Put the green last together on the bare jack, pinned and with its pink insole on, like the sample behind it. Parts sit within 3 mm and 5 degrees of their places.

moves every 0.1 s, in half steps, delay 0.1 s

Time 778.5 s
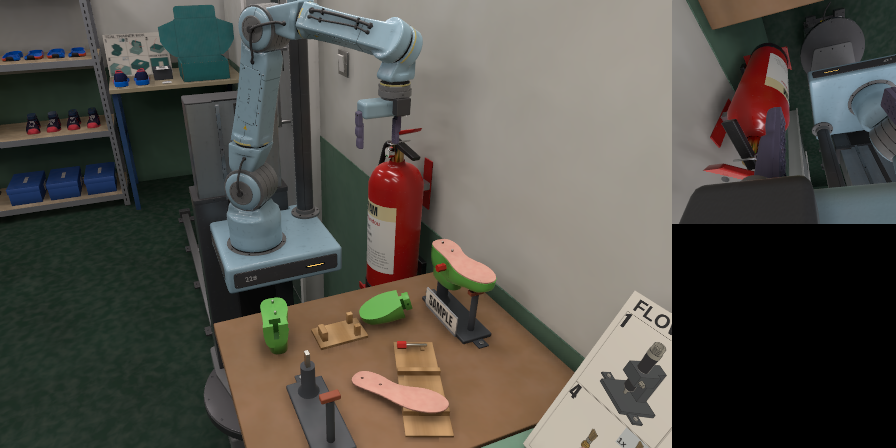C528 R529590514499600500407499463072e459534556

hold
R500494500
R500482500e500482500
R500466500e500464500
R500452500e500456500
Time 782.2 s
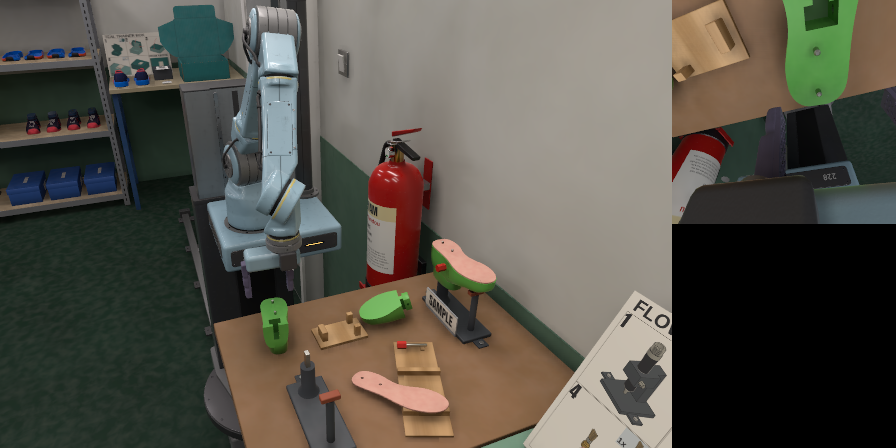C528 R473650463500600500404500471072e469533513

hold
R496512481502502500495
R493524464
R492532466500504500500
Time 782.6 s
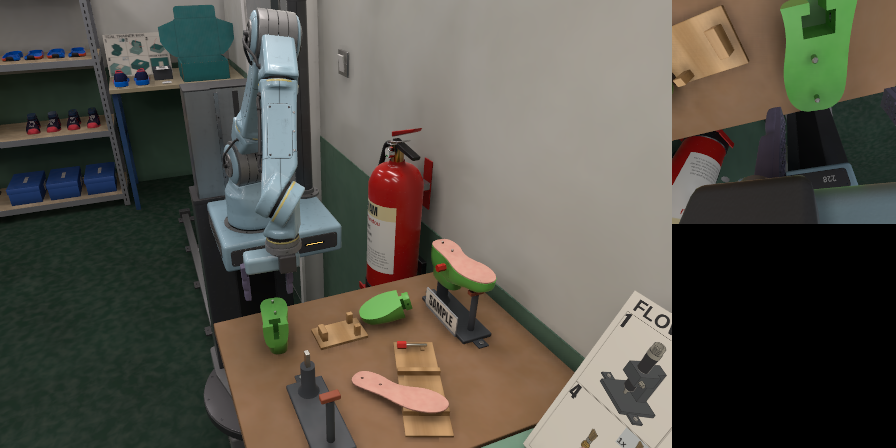C528 R472651461500600500404500471069e469534511

R494532478
R498532489
R501534496
R500532500
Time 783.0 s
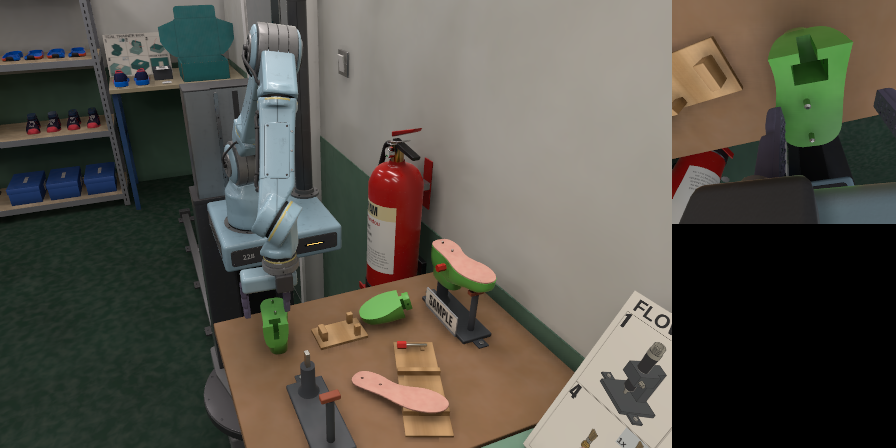C528 R471658456500600500404500473067e470540504

R498542500
R496544499
R492544498502500502460
R492544498502500502460
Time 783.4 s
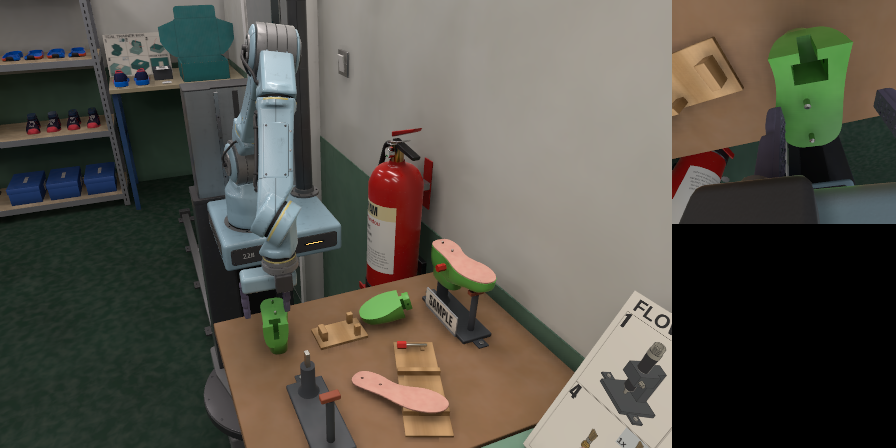C528 R471658456501600500404501473067e469540503

R492544498502500502460
R492544498500500502460
R492544498499500504460
R492544498501500504490
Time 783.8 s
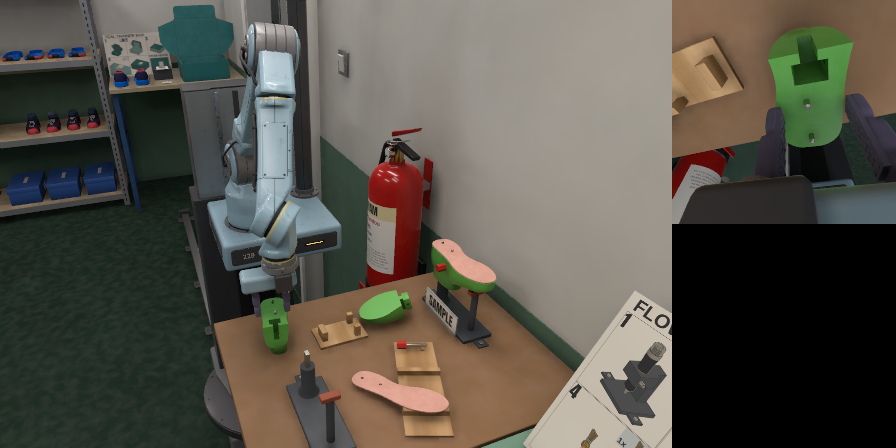C528 R471658456502600500404502473046e469540503

R492544498501500504490
R494544499499500504490
R494544499499500504490
R494544499499498504490
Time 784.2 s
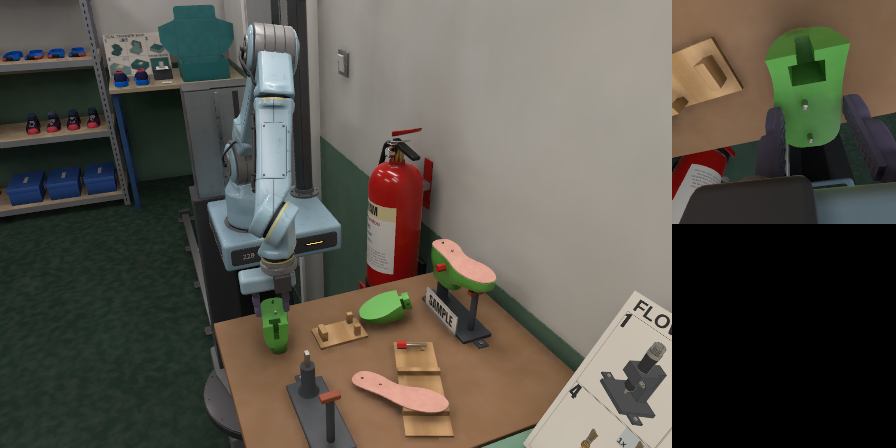C528 R471658456502600500404502473044e468540503

hold
R496544499499498504500
hold
hold
R501502496500500500500
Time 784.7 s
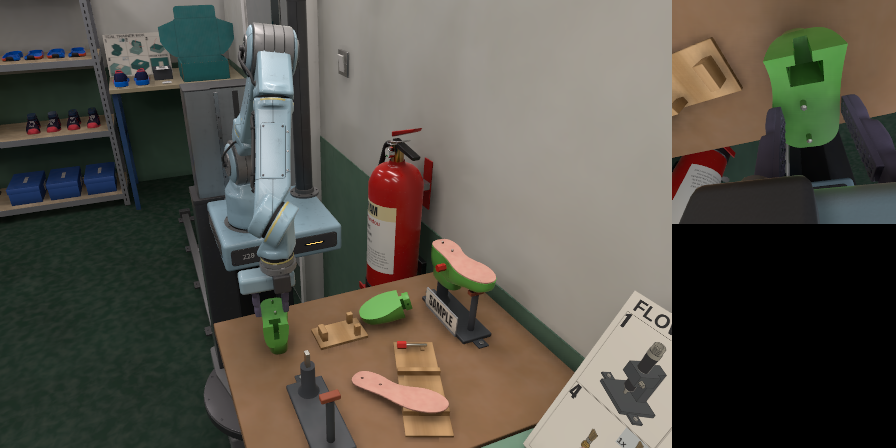C528 R471658456502600501404502473043e468540503

hold
R502506498500500500490
R500504502500500500490
R500504500500500500490
